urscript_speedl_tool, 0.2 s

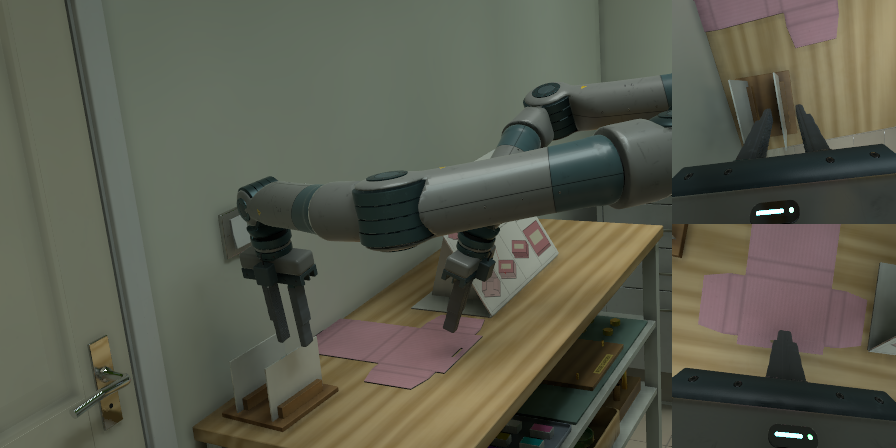R 145 733 1764, -29 94 18, 53 0 85, 0. L -145 653 1592, 8 99 12, 82 0 -58, 40. Base. Camera 794, -3 28 96, 99 11 0

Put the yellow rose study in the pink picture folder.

speedl(in_tool([-0.028, 0.001, 0.080, 0.00, 0.00, 0.00]), a=5) # right
rq_move(254) # right
speedl(in_tool([-0.017, -0.020, -0.004, 0.00, 0.00, 0.00]), a=5) # left
rq_move(175) # left
set_base([0.000, 0.000, 0.00])
